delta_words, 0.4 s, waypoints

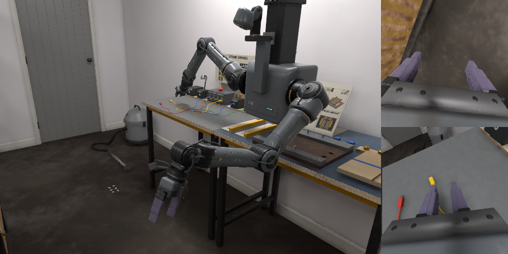R -93 457 2139, -33 58 74, 92 4 38, 28. L -85 545 731, -32 91 -27, 45 40 80, 94. Base. Camera 527, 0 32 95, 100 0 0

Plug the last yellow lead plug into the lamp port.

R left 39 down 10 away 13 tipnear 1 ccw 18 tipright 4 L right 0 B500500500
